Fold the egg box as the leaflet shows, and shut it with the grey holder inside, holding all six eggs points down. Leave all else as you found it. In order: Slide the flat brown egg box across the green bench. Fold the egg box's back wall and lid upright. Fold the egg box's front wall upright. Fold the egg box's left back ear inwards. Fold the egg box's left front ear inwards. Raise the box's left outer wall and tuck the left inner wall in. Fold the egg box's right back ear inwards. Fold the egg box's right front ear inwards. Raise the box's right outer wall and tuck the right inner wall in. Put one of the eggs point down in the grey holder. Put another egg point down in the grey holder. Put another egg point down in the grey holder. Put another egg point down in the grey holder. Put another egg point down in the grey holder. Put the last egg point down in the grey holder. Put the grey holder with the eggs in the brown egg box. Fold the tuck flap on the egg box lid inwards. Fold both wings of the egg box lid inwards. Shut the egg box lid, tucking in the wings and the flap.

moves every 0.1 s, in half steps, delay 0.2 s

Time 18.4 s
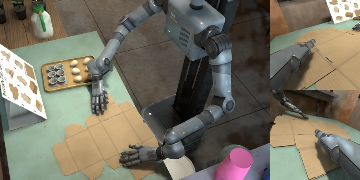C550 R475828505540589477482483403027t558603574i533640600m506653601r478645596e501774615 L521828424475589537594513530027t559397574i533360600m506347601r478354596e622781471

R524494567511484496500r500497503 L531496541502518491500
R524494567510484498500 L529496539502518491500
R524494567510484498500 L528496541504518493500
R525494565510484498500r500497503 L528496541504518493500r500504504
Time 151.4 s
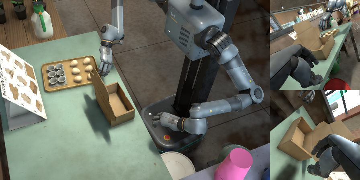C550 R469790530469591473519478404031t517523624i526570625m506570624r485571621e490722648 L546798450477593529590532469031t517477624i526429625m506430624r485429621e653766473

R439466539507528474500e508436499
R439466542507528474500e508448497
R439466542508528475500e507460495
R440466541508528475500
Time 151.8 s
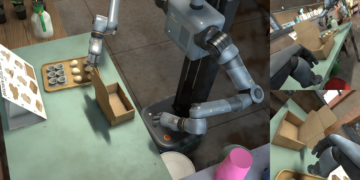C550 R456783539482597484496483402031t517523624i526570625m506570624r485571621e492707649 L546797450477593529590532469031t517477624i526429625m506430624r485429621e653766473

R443468538508526475500
R466480523505516483500
hold
hold
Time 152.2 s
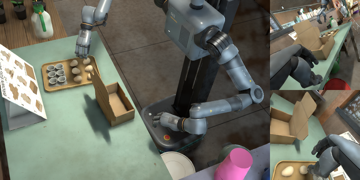C550 R444776548497600491475491404031t517523624i526570625m506570624r485571621e494701649 L546798450477593529590532469031t517477624i526429625m506430624r485429621e653766473

hold
hold
hold
R503498503
hold
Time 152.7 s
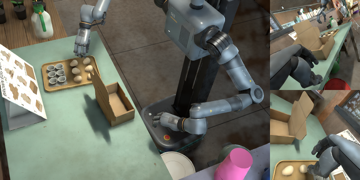C550 R444776548498600492474491404031t517523624i526570625m506570624r485571621e493701648 L546798450477593529590532469031t517477624i526429625m506430624r485429621e653766473

R504498501
hold
R500500500
hold
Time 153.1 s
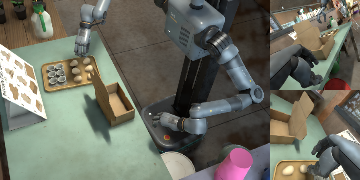C550 R445776548498600492474491404031t517523624i526570625m506570624r485571621e494701649 L546798450477593529590532469031t517477624i526429625m506430624r485429621e653766473

Rt499499500i500502500
Rt499491501i501511502m500492496r500495498
Rt499479501i502523502m500481480r501482487
Rt500470499i503529499m500474462r502471467
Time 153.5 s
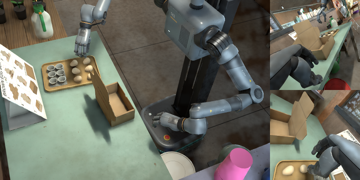C550 R444776548498600492474491404031t517523624i526571625m506570624r485571621e494701649 L546798450477593529590532469031t517477624i526429625m506430624r485429621e653766473

Rt500472497i502524497m500482459r501477456
Rt501482497m500494475r500488464
Rm500498490r500497478
Rm500500495r500499491
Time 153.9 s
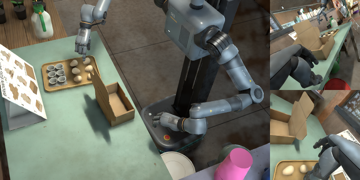C550 R444776548498600492474491404060t516496624i528600625m506545589r487542590e494701649 L546798450477593529590532469031t517477624i526429625m506430624r485429621e653766473

Rr500500495
hold
hold
Rm500500499
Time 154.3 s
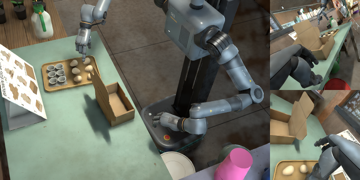C550 R445776548498600492474491404071t517487622i529605624m506544576r487540568e494701649 L546798450477593529590532469031t517477624i526429625m506430624r485429621e653766473

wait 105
R491522495504502514500t500507502i500498501
R485544490505502528500t500513502i500493502
R488554484505500534500t500517501i499489501
R489556482506500535500t500513500i499488500e484560497
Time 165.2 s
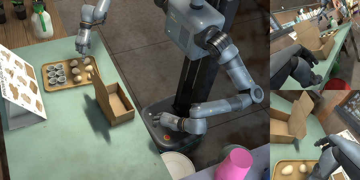C550 R443779548491599494473491404068t517490623i529604624m506544575r487540567e493702648 L546798450477593529590532469031t517477624i526429625m506430624r485429621e653766473

R486558482506500535500t500510500i499490500
R485560484505500537500t500507500i499490500
R485558484504500538500t500510500i499488500
R485560484505500537500t500507500i499490500
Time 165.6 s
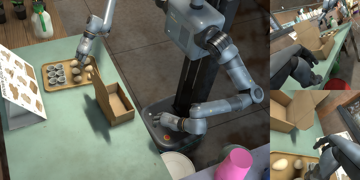C550 R440789544470595498475490404046t517506624i528591625m506544575r487540567e490712647 L546798450477593529590532469031t517477624i526429625m506430624r485429621e653765473

R482560484505500537500t500504500i500496500
R482560484505502537500i500496500
R488544489505502528500
R497520495502500513500t500498500
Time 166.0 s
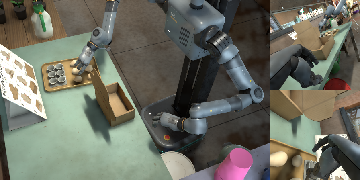C550 R435803541443582501479487403031t517514624i527580625m506544575r487540567e488734643 L546798449477593529590532469031t517477624i526429625m506430624r485429621e653765473

Rt500507499i499491498m500500498r500500499
Rt499500500i500499500m500499500r500500501
Rt499501500i500502500m500500501r500500501
R499514501t500498500m500500501r500500501
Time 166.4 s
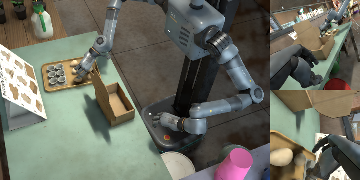C550 R433807539436577503479486403029t517515624i526575625m506544574r487540566e489737642 L546798450477593529590532469031t517477624i526429625m506430624r485429621e653765473

R499532501i500502500
R500544500e501524490
R500546500
R500532500
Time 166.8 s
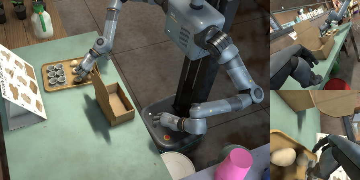C550 R433810540436577503480486403028t517516623i526577625m506544575r487540567e489740642 L546798450477593529590532469031t517477624i526429625m506430624r485429621e653765473

hold
R500502500
hold
Rt500501500i500499500
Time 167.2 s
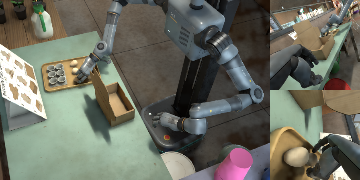C550 R433816539436577503480486403028t517516623i526577625m506544575r487540567e489743640 L546798450477593529590532469031t517477624i526429625m506430624r485429621e653766473

Rt500507500i500494500
Rt500512500i499488500
Rt500505500i500494500
Rt500504499i500496499m500500499r500500499
Rt501507499i500494498m500500497r500500497
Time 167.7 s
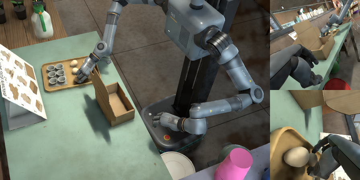C550 R433817539436577503480486403020t517521623i526572625m506544575r487540567e489744640 L546798450477593529590532469031t517477624i526429625m506430624r485429621e653766473

Rt501510498i499492498
Rm500500497r500500497
Rt501510498i499490498m500500497r500500497
Rm500500497r500500497
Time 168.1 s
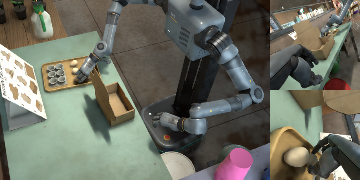C550 R433817539436577503480486403017t517523623i526570624m506544572r487540565e489744640 L546798450477593529590532469031t517477624i526429625m506430624r485429621e653766473

R500498500m500500497r500500497
R500476500498502496500m500500497r500500497
R497446500495506490500
R491436498490508481500m500500497r500501497
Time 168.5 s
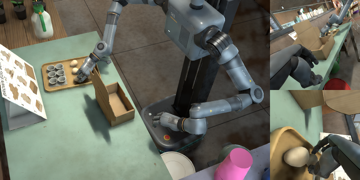C550 R433817539436577503480486403017t516524623i526569625m506544569r487540561e489744640 L546798450477593529590532469031t517477624i526429625m506430624r485429621e653766473

R486446498488512474500
R480456498487514470500
R479462500485516468500m500501498r500501499
R477464499485516468500
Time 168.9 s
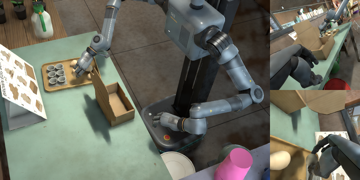C550 R432805539446584502472484405017t516524623i526569625m506544566r487541558e488734642 L546798450477593529590532469031t517477624i526429625m506430624r485429621e653766473

R479466500487516467500
R477466499487516467500
R474472499485516468500e489456485
R470482500485516468500
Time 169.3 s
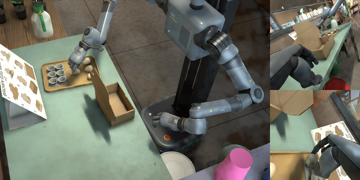C550 R428798539468595497457483411017t516524623i526569625m506545564r487542557e486726640 L546798450477593529590532469031t517477624i526429625m506430624r485429621e653766473

R466492502485516465500
R465498501485516465500
R463502499485516468500
R463504499485516468500
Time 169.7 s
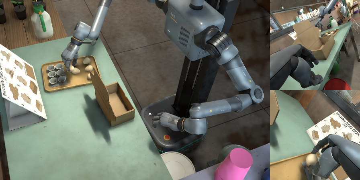C550 R422795539492599490443487419017t516524623i526569625m506545564r487542557e483718636 L546798450477593529590532469031t517477624i526429625m506430624r485429621e653766473

R465504501487516467500
R466502499487516467500
R465504501487516467500
R465506501485516468500t503509499r500501499
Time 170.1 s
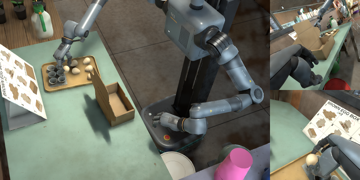C550 R415795538514597479432494427017t516524623i526569625m506545564r487542557e481717629 L546798449477593529590532469031t517477624i526429625m506430624r485429621e653766473

R466506499485516468500
R476504500490512478500
hold
hold
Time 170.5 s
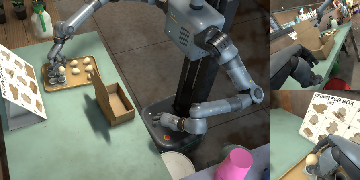C550 R408796537534588466423505436017t517523623i526569625m506545564r486543556e479726621 L546798450477593529590532469031t517477624i526429625m506430624r485429621e653766473

R501498501500500500500
hold
R499502501
R500522500
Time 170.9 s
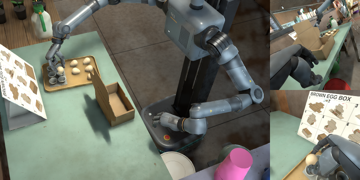C550 R407796537536586464422507438017t517523624i526569625m506545564r486543556e478727619 L546798450477593529590532469031t517477624i526429625m506430624r485429621e653766473

R500550500
R500562500
R500556500
R500544500
